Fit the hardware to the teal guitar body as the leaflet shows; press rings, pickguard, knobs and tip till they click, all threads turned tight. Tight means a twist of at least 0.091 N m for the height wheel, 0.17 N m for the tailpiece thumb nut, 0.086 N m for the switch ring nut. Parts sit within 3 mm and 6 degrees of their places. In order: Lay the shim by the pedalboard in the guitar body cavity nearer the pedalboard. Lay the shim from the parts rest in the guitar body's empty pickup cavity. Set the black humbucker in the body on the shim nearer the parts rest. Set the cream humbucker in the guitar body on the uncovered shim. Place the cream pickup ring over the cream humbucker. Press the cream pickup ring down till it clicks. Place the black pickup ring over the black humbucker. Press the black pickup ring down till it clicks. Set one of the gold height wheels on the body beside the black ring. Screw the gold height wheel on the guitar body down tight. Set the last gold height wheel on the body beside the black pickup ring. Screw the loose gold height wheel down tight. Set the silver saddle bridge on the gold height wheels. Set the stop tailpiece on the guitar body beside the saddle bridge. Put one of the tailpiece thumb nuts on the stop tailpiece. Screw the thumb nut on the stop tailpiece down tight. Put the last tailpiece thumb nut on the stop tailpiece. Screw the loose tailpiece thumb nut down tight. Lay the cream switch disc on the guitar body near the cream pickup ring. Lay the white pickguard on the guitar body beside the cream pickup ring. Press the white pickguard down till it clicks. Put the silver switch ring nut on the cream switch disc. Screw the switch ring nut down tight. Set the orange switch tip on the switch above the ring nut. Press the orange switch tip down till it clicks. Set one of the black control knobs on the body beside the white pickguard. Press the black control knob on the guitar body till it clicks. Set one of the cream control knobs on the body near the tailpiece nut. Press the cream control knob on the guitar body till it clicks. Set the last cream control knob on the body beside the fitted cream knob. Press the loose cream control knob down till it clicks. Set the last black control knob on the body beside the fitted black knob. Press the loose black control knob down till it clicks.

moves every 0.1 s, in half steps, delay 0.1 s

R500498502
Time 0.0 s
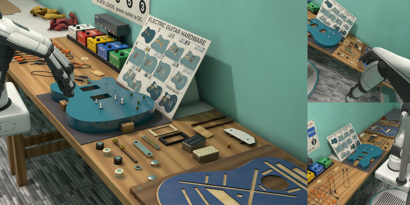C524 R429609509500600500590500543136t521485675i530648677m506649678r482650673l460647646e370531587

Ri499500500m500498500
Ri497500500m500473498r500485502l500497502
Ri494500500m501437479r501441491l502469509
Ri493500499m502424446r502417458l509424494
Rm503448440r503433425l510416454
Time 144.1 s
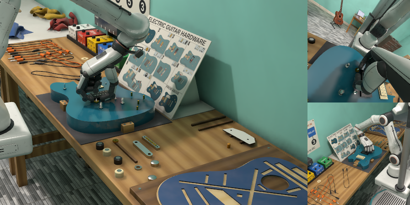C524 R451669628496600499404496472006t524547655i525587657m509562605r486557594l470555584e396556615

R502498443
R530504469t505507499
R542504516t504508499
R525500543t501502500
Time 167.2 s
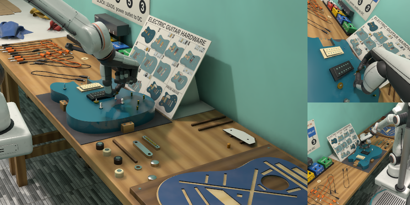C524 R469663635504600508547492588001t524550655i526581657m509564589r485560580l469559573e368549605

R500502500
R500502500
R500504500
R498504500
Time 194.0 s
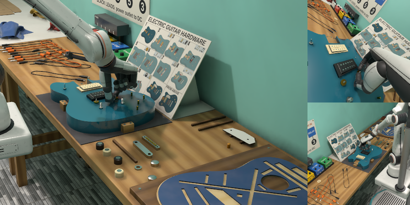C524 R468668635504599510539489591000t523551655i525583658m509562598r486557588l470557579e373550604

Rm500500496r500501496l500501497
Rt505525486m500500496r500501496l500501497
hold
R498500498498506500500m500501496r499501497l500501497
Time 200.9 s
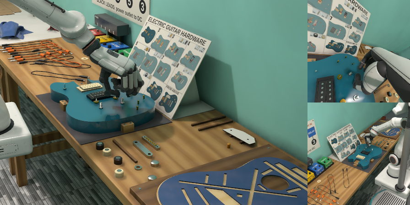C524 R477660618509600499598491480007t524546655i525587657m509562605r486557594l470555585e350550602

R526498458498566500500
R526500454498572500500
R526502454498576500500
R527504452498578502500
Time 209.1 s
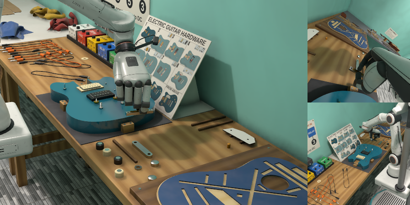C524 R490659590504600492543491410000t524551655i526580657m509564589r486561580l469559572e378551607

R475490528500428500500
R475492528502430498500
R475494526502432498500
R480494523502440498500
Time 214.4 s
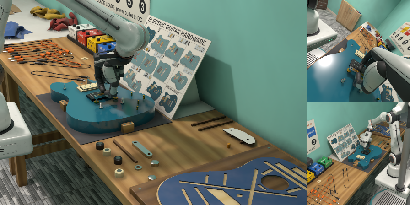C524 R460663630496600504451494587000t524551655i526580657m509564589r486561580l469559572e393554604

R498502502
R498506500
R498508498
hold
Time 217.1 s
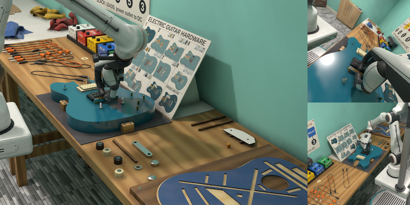C524 R460666630496600502451496587003t525549655i526583657m509564589r486561580l469559573e393554604

Rm499500508r500497508l501498507
Rm499500505r500499505l500499505
Rm500500503r500500503
Rt500501500m500500503r500500503l500500502
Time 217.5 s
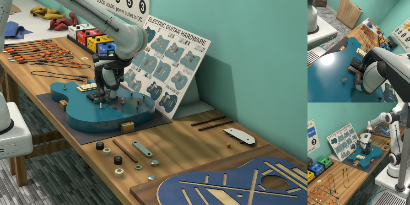C524 R460666630496600502451496587005t524547655i525585657m509562599r486557588l469556580e393554604

Rm500500503l501500502
Rm500500503r500500503l501500502
Rm500500503r500500503l501500502
hold
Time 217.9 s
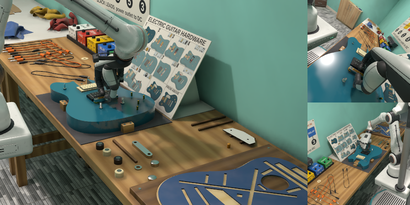C524 R460666630496600502451496587004t525548655i525585657m509562602r486557592l470556582e393554604

R498494500m500500502
R498488500
R498482500l500500501
R500480498500502500500t500498500i500501500m500500501
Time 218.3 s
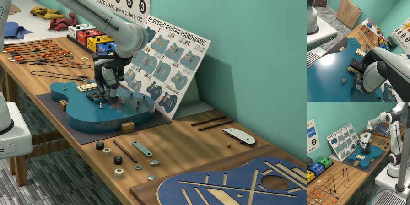C524 R460664630496600502451496587004t525548655i525585657m509562604r486557593l470556583e392554604

R504480487500510500500t500494500i499506500r500500501
R513484472500520500500
R529488440500536500500m500500501
R544490410500552498500
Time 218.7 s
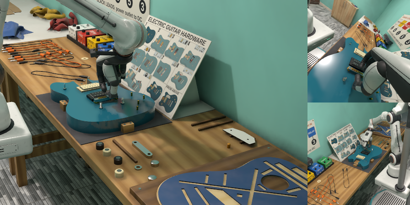C524 R464661624497600503465496594012t524543655i524591657m509562605r486557594l470556584e390553602

R554492390500564498500
R557496382498570498500
R560500381496574497500
R560504381496576497500
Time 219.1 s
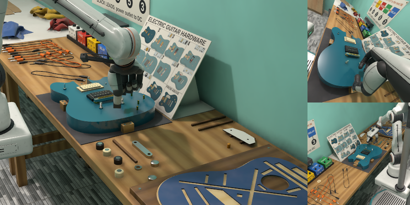C524 R476660600498600504515496599013t524542655i524591657m509562605r486557594l470556584e390554595

R560508381496574497500
R559512383494574497500
R556522388495572495500
R550536399495566495500
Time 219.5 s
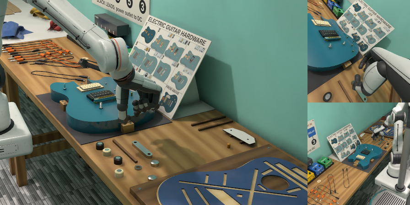C524 R489663575499600504565498576013t524542655i524591657m509562605r486557594l470556584e392555589

R538548425494552497500
R524556454494538497500
R512548478495526495500
R503534492497514495500
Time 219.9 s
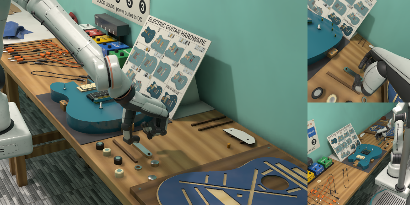C524 R496674563500600502585499553013t524542655i524591657m509562605r486557594l470556584e395557586

R500516500
hold
hold
R498498502498500500500
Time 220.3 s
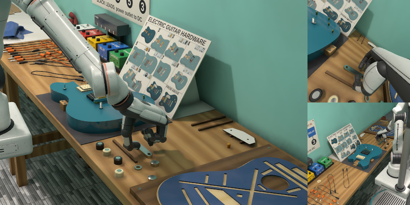C524 R496676562502600501586498551013t524542655i524591657m509562605r486557594l470556584e395557585

hold
hold
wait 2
R500498502
R499498504
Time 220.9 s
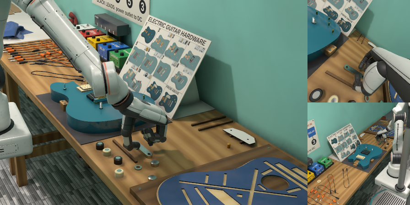C524 R496676563501600501586498551013t524542655i524591657m509562605r486557594l470556584e395557586

hold
R498498502
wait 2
R498500502
R495504503500498500500
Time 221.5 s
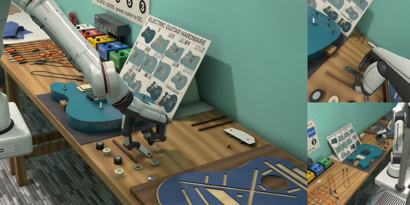C524 R496676563501600501586498551013t524542655i524591657m509562605r486557594l470556584e395557586

R493506503
R493508503500498500500
R495508505
R495508507
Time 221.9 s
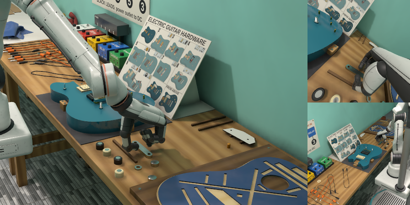C524 R495678564501600501585498552013t524542655i524591657m509562605r486557594l470556584e395557586

R495508507
R495508505
R497508504
R498510502
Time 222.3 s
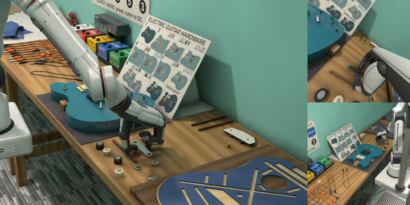C524 R494680565501600501585498552013t524542655i524591657m509562605r486557594l470556584e395557586

R498510502
R498498502
hold
Rt500499500
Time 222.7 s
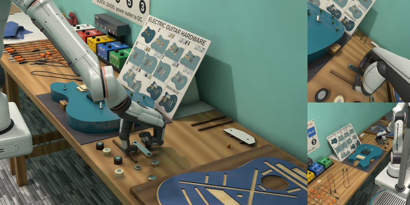C524 R494680565501600501585499552012t524543655i524591657m509562605r486557594l470556584e395557586

hold
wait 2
R500498500500498498500
Rt500503501i501497500
Rt500505500i501494499
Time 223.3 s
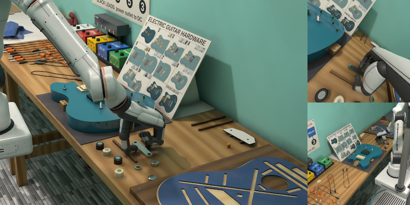C524 R494680565502600501585498553013t524542654i524591657m509562605r486557594l470556584e395557586

Ri501494500
Rt500503500i500495500
Rt500502500i500495500
Rt500502500i500500499
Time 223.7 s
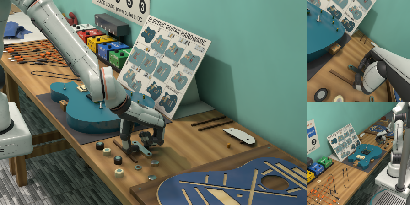C524 R494680565502600501585498553004t524547655i525585657m509562605r486557594l470556584e395557586

R498498500t500501499i501496498m500500499r500500499
Rt501505497i502492496m500500495r500500496l501500497
Rt501509495i502489495l501501496
Rm500500495r500500496
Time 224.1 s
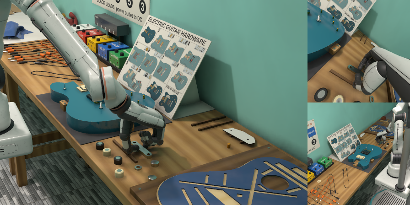C524 R494680565502600501585498553004t525547654i526583656m509562601r486557590l470556581e395557586

Rt501511495i501489495m500500496r500500496l501501496
Rm500500496r500500496
Rm500500496r500501496l500501497
Rm500500496r500501496l500501497
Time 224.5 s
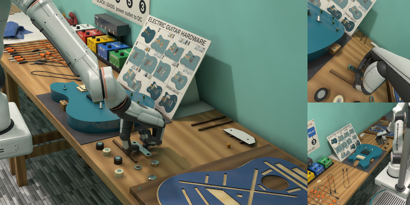C524 R494680565502600501585498553004t525547654i526583656m509562596r486557585l470557577e395557586

R500494502m500500496r499501496l500501497
R500486502m500500496r499501496l500501497
R498480500
R498476500500498500500m500501497r500502498l500501498
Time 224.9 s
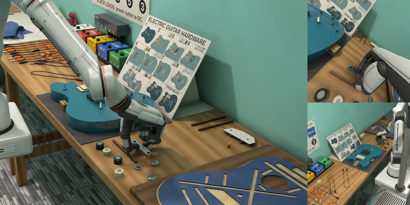C524 R494678565502600501585498553004t525547655i526583656m509562591r486559581l469559573e394557586

R498470502500494500500
R497460508500486500500
R487442526500470500500t501512495i502490495m500501500r499502499
R475430550500452502500
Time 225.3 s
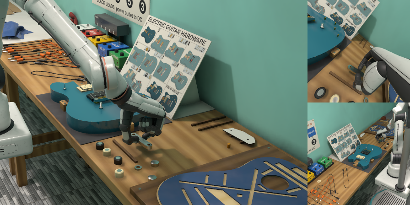C524 R493669567502600501578497563004t524547655i526583656m509563589r486560580l469560572e392556588

R462440575500436502500
R455460592500428502500
R452476599502424502500
R452486601503424505500
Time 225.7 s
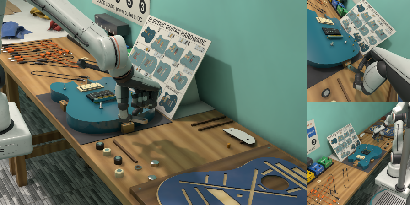C524 R484660585503600500537499593004t524547655i526583657m509564589r485561579l469560572e390554592

R452492601503422505500
R452496601501424504500
R452500599501428504500
R452502597503434505500
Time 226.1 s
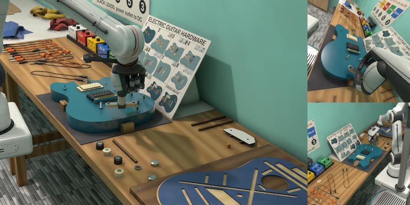C524 R474659606501600500482500598004t524547655i526583657m509564589r485561579l469560572e392554597

R461506582503444505500
R468510563502456502500
R481510539502470502500
R488510520502482502500
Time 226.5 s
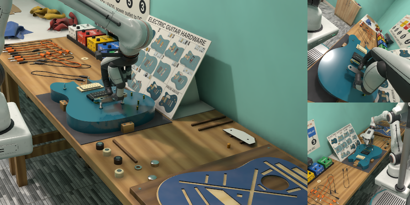C524 R467660619500600501451500587004t524547655i526583657m509564589r485561579l469560572e394555602

hold
R498502502502498502500
hold
hold
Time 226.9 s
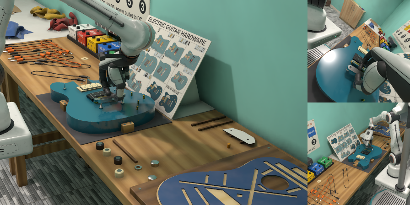C524 R467661620499600501448498585004t524547655i526583657m509564589r485561579l469560572e396555602

R498500502499502504500
R499502504497504506500
R499504504
R498504502
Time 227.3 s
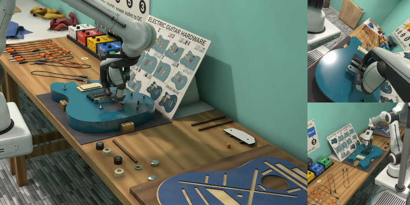C524 R467662621496600500449498586004t524547655i526583657m509564589r485561579l469560572e397556602

R498504500
R498506498
hold
hold
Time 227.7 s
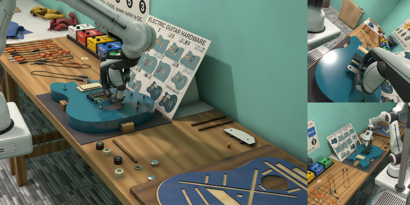C524 R466663621496600500449498586004t524547655i526583657m509564589r485561579l469560572e397556602

hold
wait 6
R498498498500502502500
hold
R500500500
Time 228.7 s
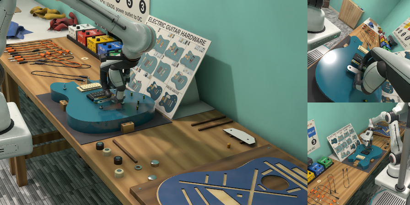C524 R466663621496600500450498587004t524547655i526583657m509564589r485561579l469560572e398556602

R498500502498498502500
hold
R500498500500502502500
R500498498500504502500
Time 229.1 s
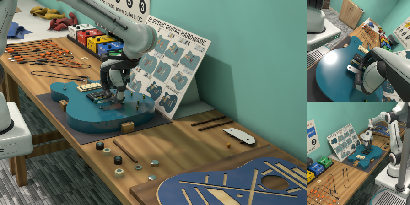C524 R466664621495600499449498586004t524547655i526583657m509564589r485561579l469560572e399556602

hold
R498500500
R498500502498498502500
R498500502498496502500
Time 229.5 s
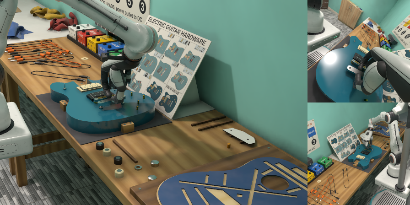C524 R466664620494600498451498587004t524547655i526583657m509564589r485561579l469560572e399557602

R498498500500498502500
R498498500500500502500
Rt503512494i502490496
hold
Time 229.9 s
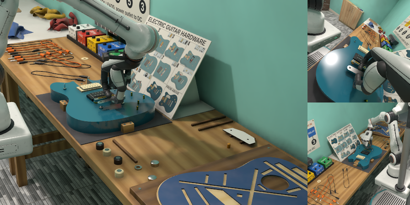C524 R466664621492600497450498586004t524547655i526583657m509564589r485561579l469560572e400557602

hold
hold
R498502500
R498506500
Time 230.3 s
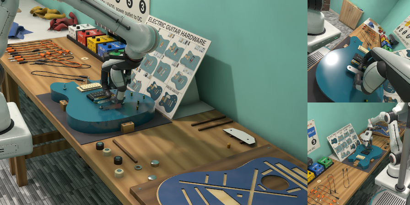C524 R466664621492600497450498586004t525547655i526582657m509564589r485561579l469560572e400557602

R498508500
R498508500
R496506499
R496506499
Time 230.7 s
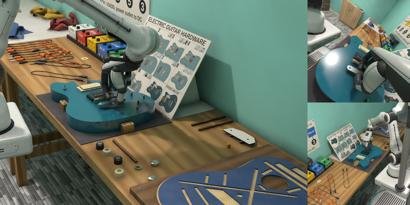C524 R467666621492600497450498586004t525547655i526582657m509564589r485561579l469560572e401557602

R498498500
hold
hold
hold
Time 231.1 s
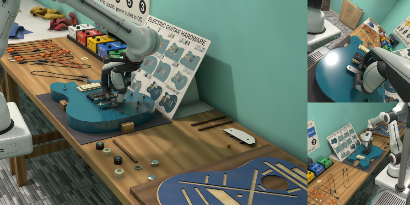C524 R467666621492600497450498586004t525547655i526582657m509564589r485561579l469560572e401557602

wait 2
Rt502510495i501492496
Rt500504498i500496498
Rt500499500i500501500
hold
Rt500498500i500502500
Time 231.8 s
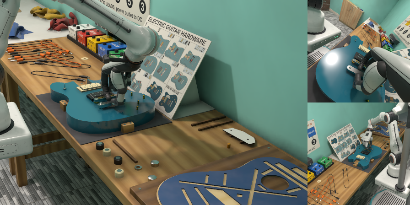C524 R466666621492600497450498586005t525547655i526583657m509564589r485561579l469560572e401557602

Rt500497500i500503500
Rt500496500i500504500
Rt500498500i500504500
hold
